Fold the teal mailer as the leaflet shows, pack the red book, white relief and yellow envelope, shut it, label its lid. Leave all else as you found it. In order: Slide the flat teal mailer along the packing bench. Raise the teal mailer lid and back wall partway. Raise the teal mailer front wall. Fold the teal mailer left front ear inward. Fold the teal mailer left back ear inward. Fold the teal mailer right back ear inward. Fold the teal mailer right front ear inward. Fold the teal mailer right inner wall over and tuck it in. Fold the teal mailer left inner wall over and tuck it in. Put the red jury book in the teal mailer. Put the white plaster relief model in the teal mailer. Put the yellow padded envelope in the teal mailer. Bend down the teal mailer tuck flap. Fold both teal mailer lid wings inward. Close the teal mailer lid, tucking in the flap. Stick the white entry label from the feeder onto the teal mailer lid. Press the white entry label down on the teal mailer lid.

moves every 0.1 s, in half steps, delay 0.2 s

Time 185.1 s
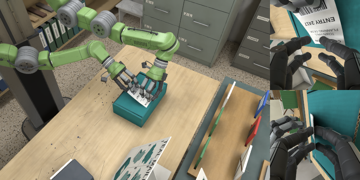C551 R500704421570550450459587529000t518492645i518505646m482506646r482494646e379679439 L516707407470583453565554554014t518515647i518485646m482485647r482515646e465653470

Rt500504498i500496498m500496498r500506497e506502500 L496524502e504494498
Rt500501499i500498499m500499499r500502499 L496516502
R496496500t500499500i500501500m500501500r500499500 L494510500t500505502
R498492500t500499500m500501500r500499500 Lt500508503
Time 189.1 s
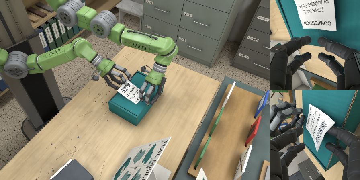C551 R489703427575559469446581523043t518471646i518530646m482529646r482471647e368684436 L516710407470583453564554554011t518512645i518485646m482485647r482514646e466651469

R502500498i500500501
hold
hold
R500500500i500499500
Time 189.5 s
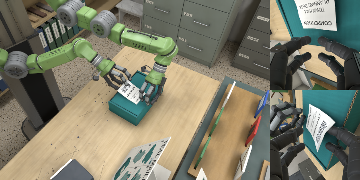C551 R489703427575559469446581523043t518471646i518530647m482529646r482471647e368683436 L516710406470583453564554554011t518512645i518485646m482485647r482514646e466651469

hold
R500494500i500499500 L496508502t500525506
R500488500 L496490502
R500484498i500499500 L496474502
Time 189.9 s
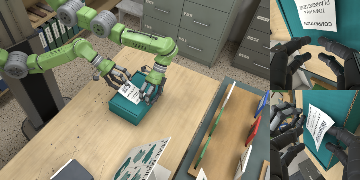C551 R489703427575559469446581523042t518471646i518529647m482529646r482471647e368683436 L516710406470583453564554554012t518513646i518485646m482485647r482514646e466651469

R500482498 L498466502
R504484496 L496472504t500511501
R508486494500498500500 Lt500496499
R510492492500496500500 Lt500483497
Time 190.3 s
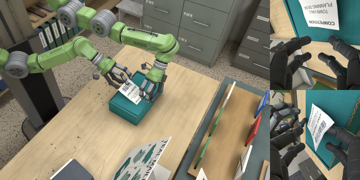C551 R490700426575559469446581523041t518471646i518529647m482529646r482471647e369682436 L516704407470583453564554554035t518536651i518485646m482485647r482514646e465649469

R512494490500494500500 L496496498t500482496
R508498492 Lt500487497
hold
L496498502
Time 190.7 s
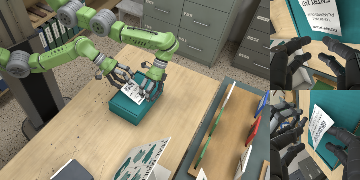C551 R493699424575559471445581521041t518471646i518529647m482529646r482471647e371681435 L516704406470583453565554554017t518517647i518485646m482485647r482514646e465649469

R498498502
Ri500500499
hold
hold
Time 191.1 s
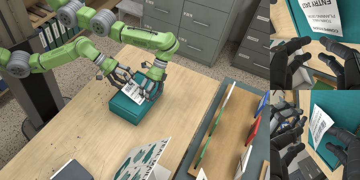C551 R493699425575559471445581521041t518471646i518528647m482529646r482471647e371681435 L516704407470583453565554554015t518515647i518485646m482485647r482514646e465649469

Ri500501500
hold
hold
hold
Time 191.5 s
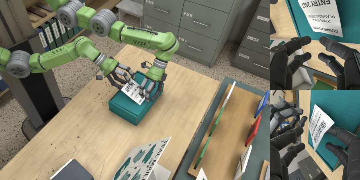C551 R493699425575559471445581521042t518471646i518529646m482529646r482471647e371681435 L516704407470583453565554554015t518515647i518485646m482485647r482514646e465649469

R496504500 L488500502500508500500
R496512500 L480500504500518500500
R496516500i500501501 L476502506500522500500
R496514500 L478502506500520502500
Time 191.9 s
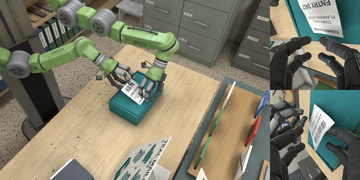C551 R493700425575559471445581521042t518471646i518529646m482529646r482471647e371682435 L515704407467583455568554550015t518515647i518485646m482485647r482514646e465649469

R496512500 L484500504500514502500
R496512500 L492498502
Ri500499500 L494512502
L496524502
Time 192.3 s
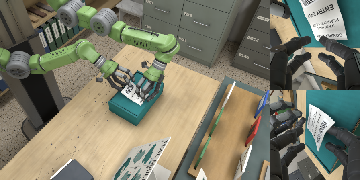C551 R493703425575559471445581521043t518471646i518530647m482529646r482471647e370682435 L512704408462582458572555542015t518515647i518485646m482485647r482514646e466647468

L496532502
L496530500
R498500500 L496518500
L492510498
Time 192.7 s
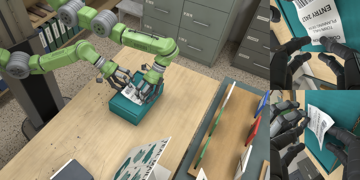C551 R493704425575559471445581521042t518471646i518529647m482529646r482471647e370683435 L512710408462582458572555542011t518511645i518485646m482485647r482514646e466650468

L488506488t500506502
R498498500 L486506478t500508503
Ri500499499 L488506478t500509503
L492506486t500510504
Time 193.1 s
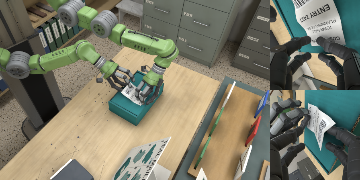C551 R493704425575559471445581521042t518471646i518529647m482529646r482471647e370683435 L511710406462583458572555543009t519510644i518485646m482485647r482514646e466650467

L500506504t500511504
L508506518t499512505
L512504528t499514505
L515504532t500515505
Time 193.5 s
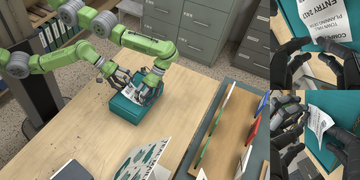C551 R493704425575559471445581521041t518471646i518528646m482529646r482471647e370683435 L512710406462582458572555543009t519509644i518485646m482485647r482514646e467649467

Ri500501500 L513506534t500516505
L507506532t500517505
L493506530t500517506
L478508524t501518506
